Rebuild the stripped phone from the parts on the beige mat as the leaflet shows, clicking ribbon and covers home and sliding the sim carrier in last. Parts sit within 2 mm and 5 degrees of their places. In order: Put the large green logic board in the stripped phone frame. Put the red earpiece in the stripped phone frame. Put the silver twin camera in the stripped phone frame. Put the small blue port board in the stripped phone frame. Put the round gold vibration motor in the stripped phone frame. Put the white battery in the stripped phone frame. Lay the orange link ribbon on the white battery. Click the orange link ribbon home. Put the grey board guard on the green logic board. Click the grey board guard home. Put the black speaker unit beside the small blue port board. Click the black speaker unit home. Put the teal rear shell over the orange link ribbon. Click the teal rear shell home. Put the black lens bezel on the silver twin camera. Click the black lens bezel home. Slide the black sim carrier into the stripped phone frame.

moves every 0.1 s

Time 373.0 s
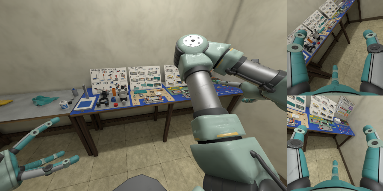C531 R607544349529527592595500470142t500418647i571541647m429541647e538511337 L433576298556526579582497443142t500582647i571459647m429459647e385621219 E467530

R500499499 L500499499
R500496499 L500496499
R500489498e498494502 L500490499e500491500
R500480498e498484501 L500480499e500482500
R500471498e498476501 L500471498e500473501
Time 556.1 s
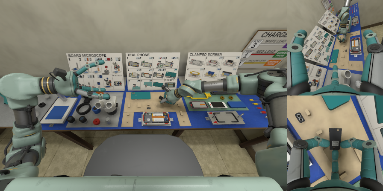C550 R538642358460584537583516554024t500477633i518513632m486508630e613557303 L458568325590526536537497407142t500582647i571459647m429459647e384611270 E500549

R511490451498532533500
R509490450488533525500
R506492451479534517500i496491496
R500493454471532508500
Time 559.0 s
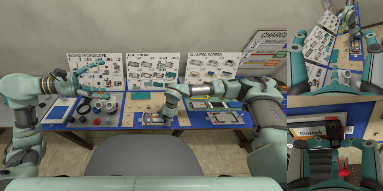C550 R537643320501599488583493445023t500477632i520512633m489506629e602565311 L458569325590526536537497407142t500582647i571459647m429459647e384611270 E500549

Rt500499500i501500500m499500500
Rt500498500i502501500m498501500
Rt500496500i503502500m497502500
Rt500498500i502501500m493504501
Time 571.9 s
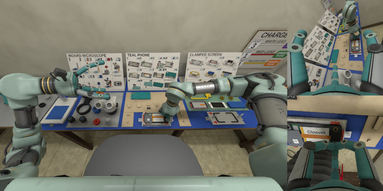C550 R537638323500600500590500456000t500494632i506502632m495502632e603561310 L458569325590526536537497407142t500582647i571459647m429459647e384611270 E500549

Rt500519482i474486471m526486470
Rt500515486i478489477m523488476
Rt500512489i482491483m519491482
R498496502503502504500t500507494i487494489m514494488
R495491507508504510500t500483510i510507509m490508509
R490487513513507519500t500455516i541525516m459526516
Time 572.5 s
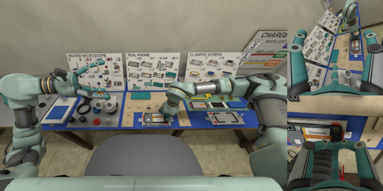C550 R536637324496600502589504454000t500490634i507503633m494503634e605562309 L458569325590526536537497407142t500582647i571459647m429459647e384611270 E500549

R485485519517511527500t500446514i553531513m447532513
R481487524518514533500t500455504i545526505m455526505
R478489529516518537500i524514499
R474491535511520538500t500490498i509505498m491505498
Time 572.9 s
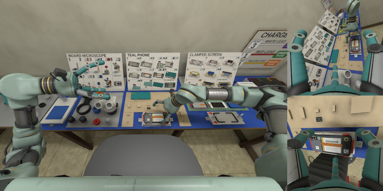C550 R529633332467592523574540447120t500432647i559534647m442535648e615570299 L458569325590526536537497407142t500582647i571459647m429459647e384612271 E500549

R469493541505523538500t500497499i502501499m497501499e507543478
R463496547496525534500e488539496
R457500554486528527500m500499500e467532517
R454503556478528515500i499500500
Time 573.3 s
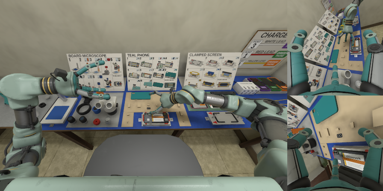C550 R517632347443574535538561431125t500430646i561535647m439536647e614583296 L458569325590526536537497407142t500582647i571459647m429459647e384612271 E500549

R455506555472528502500t500501500m501499500
R458508549470526489500
R461510542470524480500
R467511534473520475500
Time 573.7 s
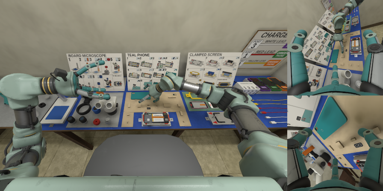C550 R504636364456586525515534407123t500430646i560535647m440535647e590581312 L458569325590526536537497407142t500582647i571459647m429459647e384612270 E500549

R473511527478516474500
R479511523482513474500
R483513519485511476500
R486515517488508478500
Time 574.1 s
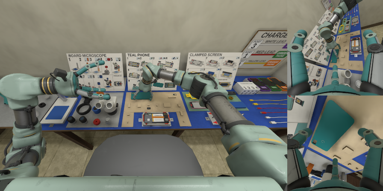C550 R497641372485599507505508400123t500430646i560535647m440535647e560572323 L458569325590526536537497407142t500582647i571459647m429459647e385612270 E500549

R490514512492506483500
hold
R499503502
hold
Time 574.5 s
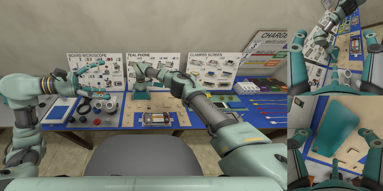C550 R495644375500600500501500400123t500430646i560535647m440535647e541571322 L458569325590525536537497407142t500582647i571459647m429459647e385611270 E500549

R502499499500500500500
hold
hold
hold
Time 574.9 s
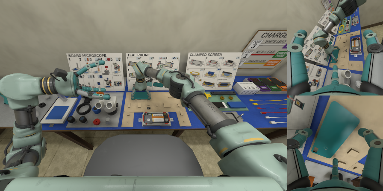C550 R495645375500600500501500400123t500430646i560535647m440535647e540571322 L458569325590526536537497407142t500582647i571459647m429459647e385612270 E500549

R501499498
hold
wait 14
R502501497
R502504496
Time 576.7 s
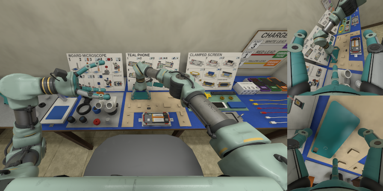C550 R495645375500600500501500400123t500430646i560535647m440535647e540571322 L458569325590526536537497407142t500582647i571459647m429459647e385612270 E500549

R502506496
R502506497
R501504498
hold
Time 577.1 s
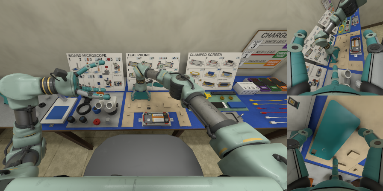C550 R495647375500600500501500400123t500430646i560535647m440535647e540572322 L458569325590526536537497407142t500582647i571459647m429459647e385612270 E500549

hold
hold
Rt500508500i491495500m508495500
Rt500517500i482490501m517490501
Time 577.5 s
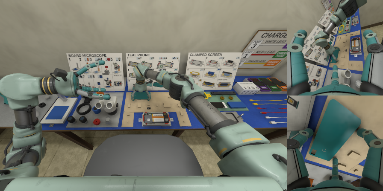C550 R495647375500600500501500400113t500435646i555532647m444532647e540572322 L458569325590526536537497407142t500582647i571459647m429459647e385612270 E500549

Rt500516500i483490500m517490500
Ri489493500m512493500
Rt500515498i488491499m512492499
Rt500518497i485489497m514489497
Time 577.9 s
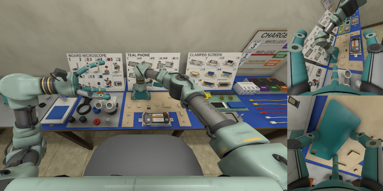C550 R495647375500600500501500400082t500449646i541525647m459525647e540572322 L458569325590526536537497407142t500582647i571459647m429459647e385612270 E500549

R502500498t500522495i484487496m515488496
Rt500521496i487487497m512488497
Rt500520497i490486498m510488497
Rt500518499i493484499m508486498
hold
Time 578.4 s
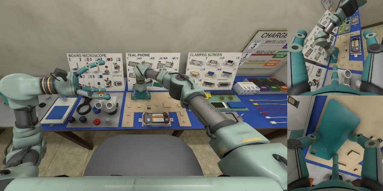C550 R495647375500600500501500400078t500449646i538524646m461524646e540572322 L458569325590526536537497407142t500582647i571459647m429459647e385612270 E500549

hold
hold
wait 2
R502499499
R505492497501501501500
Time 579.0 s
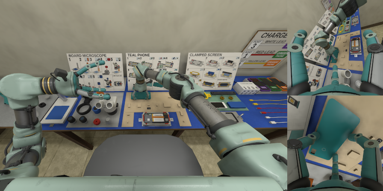C550 R495647375500600500501500400078t500448646i538523647m461523646e540572322 L458569325590526536537497407142t500582647i571459647m429459647e385612270 E500549

R509483494503501503500
R515479489507500505500
R521479483510500507500
R526482478512500509500
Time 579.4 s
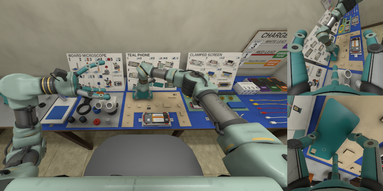C550 R499642372496600508500508400078t500448646i538523647m462523646e554570323 L458569325590525536537497407142t500582647i571459647m429459647e385612270 E500549

R527482476512500510500
R531484470513500510500
R536485463515500510500
R541486455517500510500
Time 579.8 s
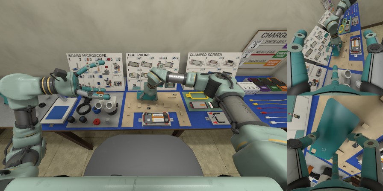C550 R509637363485596524498524403078t500448646i538523647m462523646e578570320 L458569325590525536537497407142t500582647i571459647m429459647e385612270 E500549

R543486444515500509500
R543487432510500506500
R533490423499499500500
R522494419486499493500
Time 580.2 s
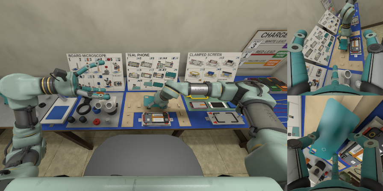C550 R521633343480593532497532405078t500448646i538523647m462523646e600571310 L458569325590526536537497407142t500582647i571459647m429459647e384612270 E500549

R506499426476499486500
R496503437470500482500
R491507455475500484500
R493510471482499488500
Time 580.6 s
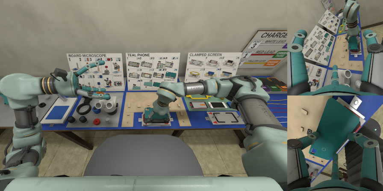C550 R521635323496600506499506400078t500448646i538522647m462523646e595568314 L458569325590526536537497407142t500582647i571459647m429459647e385612270 E500549

R497509485
hold
hold
hold
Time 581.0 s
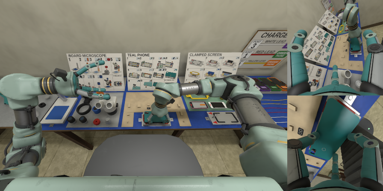C550 R521637321500600500501500400078t500448646i538522647m462523646e590568316 L458569325590526536537497407142t500582647i571459647m429459647e384612270 E500549

R500499499
hold
hold
hold
R500499500
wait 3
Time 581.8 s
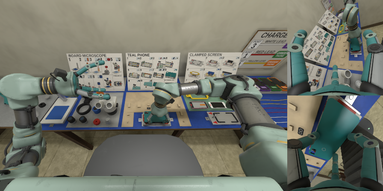C550 R521637321500600500501500400078t500448646i538522647m462523646e590568316 L458569325590526536537497407142t500582647i571459647m429459647e384612270 E500549

R500501499500501500500
R500503498500502500500
R500505498
R500506498500502499500
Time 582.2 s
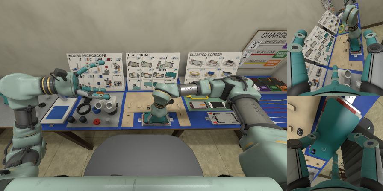C550 R520638321500600500499500400078t500448646i538522647m462523646e590569316 L458569325590526536537497407142t500582647i571459647m429459647e384612270 E500549

R500506499
R500505499
R500503499
hold
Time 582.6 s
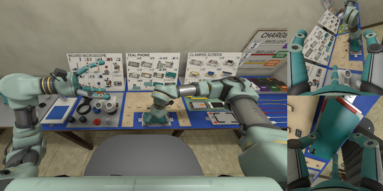C550 R520640321501600500498500400078t500448646i538522647m462523646e589570316 L458569325590526536537497407142t500582647i571459647m429459647e384612270 E500549

hold
Rt500500501i502501499m498501500
Rt500500501i501500500m499500500
Rt500499500
Rt500498499i502501500m498501500
Rt500496499i503502500m496502500
Rt500495500i504503500m495502500
R501500499t500486500i513508500m484509500
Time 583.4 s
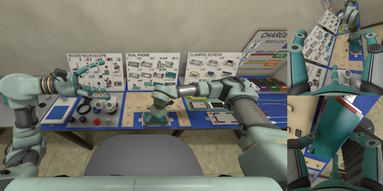C550 R520640321501600500498500400086t500445646i542525647m458525646e589571316 L458569325590526536537497407142t500582647i571459647m429459647e384612270 E500549

Rt500479500i517509500m482510501
Rt500478498m487507500
Rt500493499
Rt500505500
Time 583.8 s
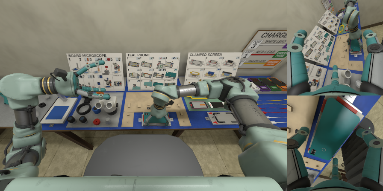C550 R520640320501600500498500400123t500425646i558533647m442534647e589571316 L458569325590526536537497407142t500582647i571459647m429459647e384612270 E500549

Rt500509501
hold
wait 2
R501497499
R501495499
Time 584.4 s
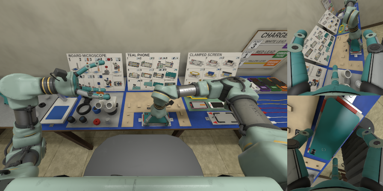C550 R520640320501600500498500400118t500433646i558533647m442534647e589571316 L458569325590526536537497407142t500582647i571459647m429459647e384612270 E500549

R500492499
R500490499
R500490499
R501491499
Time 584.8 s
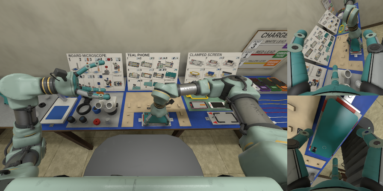C550 R520638320501600500498500400118t500433646i558533647m442534647e589569316 L458569325590526536537497407142t500582647i571459647m429459647e384612270 E500549

hold
R501496499
hold
hold
hold
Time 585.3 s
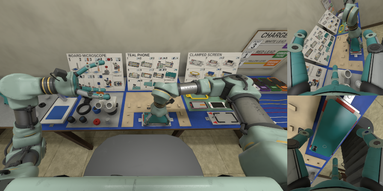C550 R520637320501600500498500400118t500433646i558533647m442534647e589568317 L458569325590526536537497407142t500582647i571459647m429459647e384612270 E500549

Rt500520500i482490500m518489500
Rt500534501i476486501m523486501
Rt500532500i478487500m521488500
Rt500524499i482490500m517490500
